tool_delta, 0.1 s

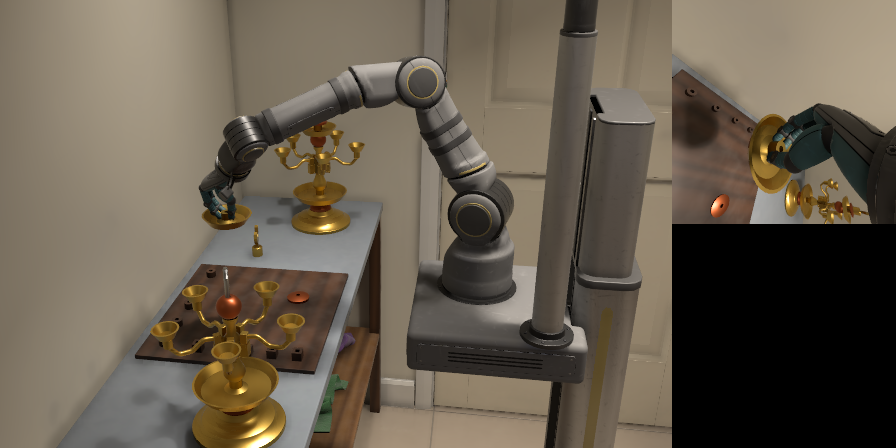R -227 589 1352, 17 94 28, -84 -1 54, 13, tips 13 24 104, 20 50 105, 4 50 105. Base. Camera 857, -1 42 91, 100 2 0

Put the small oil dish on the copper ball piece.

R537449460494500480487t501521492i499492497m500487494 B500500500
